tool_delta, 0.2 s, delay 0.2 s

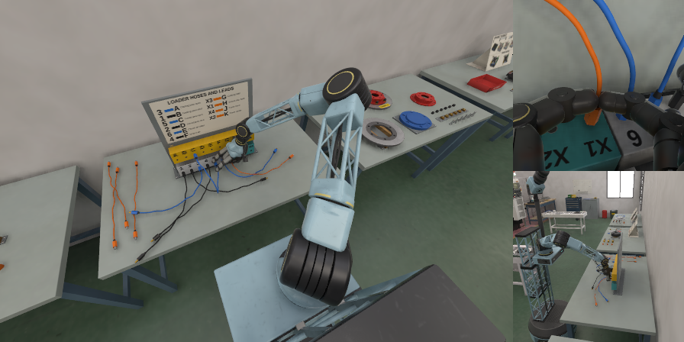R -147 859 749, -36 93 2, -84 -31 -45, 0, tips 0 -13 159, 30 94 177, 0 10 160, -30 95 177. Base. Camera 915, 0 78 62, 100 0 0

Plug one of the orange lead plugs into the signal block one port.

R496497499500499500500t500521484m500469476r500500500
